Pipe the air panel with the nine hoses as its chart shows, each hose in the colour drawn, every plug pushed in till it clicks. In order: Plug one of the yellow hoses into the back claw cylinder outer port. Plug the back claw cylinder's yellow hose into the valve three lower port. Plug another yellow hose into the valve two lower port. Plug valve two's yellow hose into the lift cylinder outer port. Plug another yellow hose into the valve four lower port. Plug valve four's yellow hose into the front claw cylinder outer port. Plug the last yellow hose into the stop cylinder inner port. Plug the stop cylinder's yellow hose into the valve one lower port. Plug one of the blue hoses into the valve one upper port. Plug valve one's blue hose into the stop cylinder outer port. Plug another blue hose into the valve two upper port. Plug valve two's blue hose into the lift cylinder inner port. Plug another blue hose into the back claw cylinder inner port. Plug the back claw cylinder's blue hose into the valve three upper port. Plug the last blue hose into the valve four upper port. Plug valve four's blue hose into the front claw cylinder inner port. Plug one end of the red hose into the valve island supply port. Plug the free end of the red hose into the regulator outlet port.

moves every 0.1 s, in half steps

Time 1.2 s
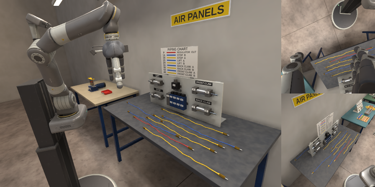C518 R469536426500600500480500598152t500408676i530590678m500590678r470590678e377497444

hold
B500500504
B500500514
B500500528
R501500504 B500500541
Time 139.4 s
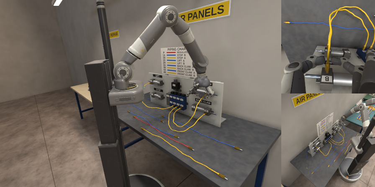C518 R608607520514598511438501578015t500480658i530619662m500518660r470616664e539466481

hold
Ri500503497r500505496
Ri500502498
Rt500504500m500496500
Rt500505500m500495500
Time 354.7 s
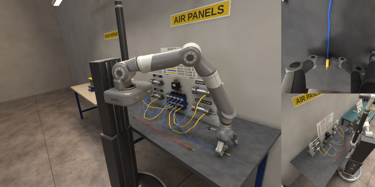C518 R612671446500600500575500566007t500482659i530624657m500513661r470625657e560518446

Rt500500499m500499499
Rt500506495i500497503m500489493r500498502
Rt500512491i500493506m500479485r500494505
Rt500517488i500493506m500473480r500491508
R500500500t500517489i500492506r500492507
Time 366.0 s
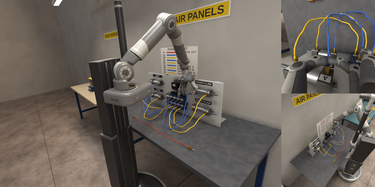C518 R592607546515597479442526577000t500489658i530601674m500507660r470594676e541473502

Rr500498501
hold
R514498511t500515490i500500499m500475482r500502500
R510498507t500506494i500509494m500488490r500512494
R506500505t500493500i500520487m500506498r500521488
R503500503t500487500i500523484m500515500r500522486
R501494502500500500500t500486501m500516501r500516489
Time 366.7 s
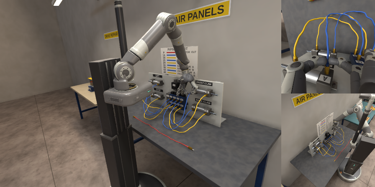C518 R592607546516597480442526577006t500483657i530617663m500513659r470613666e541472501

R494482502m500512501r500511491
R488468503t500496500m500504500
R482458503501496502500
R468462499499490504500t500501500m500499500r500502498
R446478486500484506500
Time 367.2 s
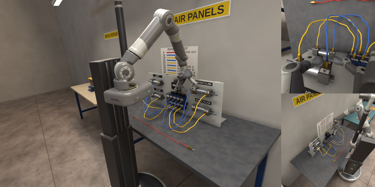C518 R588599546515597480439525575025t500475657i530624657m500523660r470624657e536466499

R421498477501476510500
R405514467501470512500
R397528469502466514500
R396542480503462516500
R399554498503462516500
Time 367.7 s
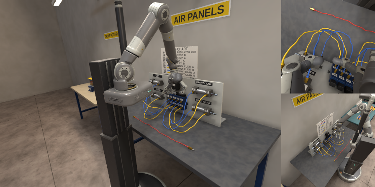C518 R562604540509598485417516553024t500475658i530624657m500523660r470625657e529460493

R403566516504464513500
R410570528503470512500
R422566533503476510500
R439552528504484505500
R468526513503492503500
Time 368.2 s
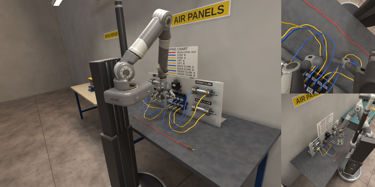C518 R539622547504599489405507530024t500475658i530624657m500523660r470625657e535468504

hold
hold
hold
hold
hold
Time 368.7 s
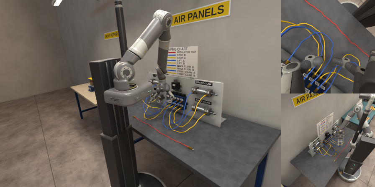C518 R538622547503599490404506529024t500475658i530624657m500523660r470625657e536468504

B500500502
B500500510
B500500523
B500500536
R499500502 B500500547
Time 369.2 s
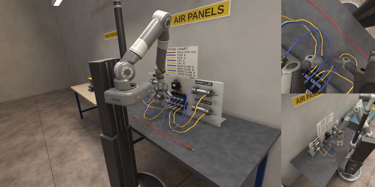C518 R534622552504599491403506523024t500475658i530624657m500523660r470625657e535468509

R498500501 B500500557
R498500501 B500500564
B500500570
B500500573
B500500573
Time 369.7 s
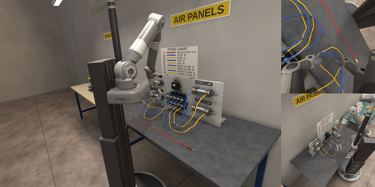C518 R516622569506599492400506498024t500475658i530624657m500523660r470625657e527468528

B500500570
B500500566
B500500559
B500500550
B500500539
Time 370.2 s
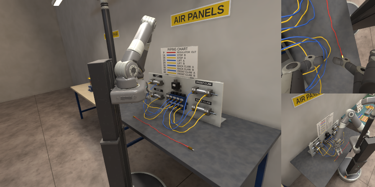C518 R495622580508599493404506474024t500475658i530624657m500523660r470625657e515468543

B500500526
B500500513
R503500497
hold
hold
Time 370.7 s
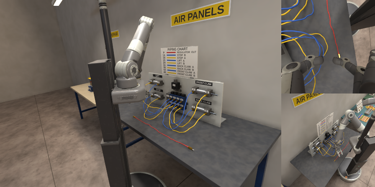C518 R490622582508599494405506469024t500475658i530624657m500523660r470625657e512468545

hold
R494502500
R467516495501494502500
R440534493501486504500
R427556507504478505500
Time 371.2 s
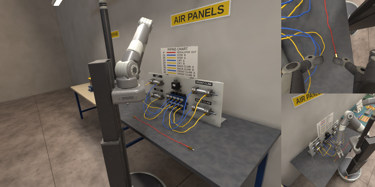C518 R483626581507600494407504464024t500475658i530624657m500523660r470625657e510471550

R428572523504472507500
R441580534505472509500
R457582539505474509500
R476580526506480507500
R491570511506486505500
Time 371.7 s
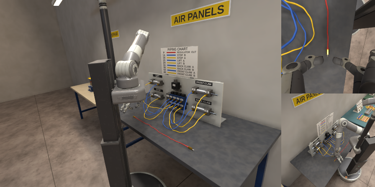C518 R469648589501600499418500443024t500475658i530625657m500523660r470625657e503489568

R497540503
R501512502
hold
hold
R502530499
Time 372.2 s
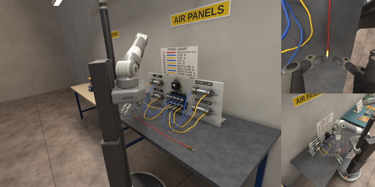C518 R468654589500600500420500441024t500475658i530625657m500523660r470625657e502493570

R502560501
R501564502
R502552501
R502542499
R502532499
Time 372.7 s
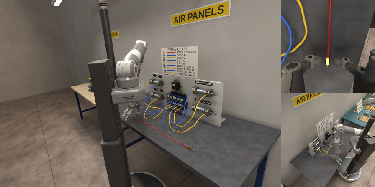C518 R469669589500600500419500441024t500475658i530625657m500523660r470625657e499507577

R500518500
hold
hold
R500498500
hold
hold
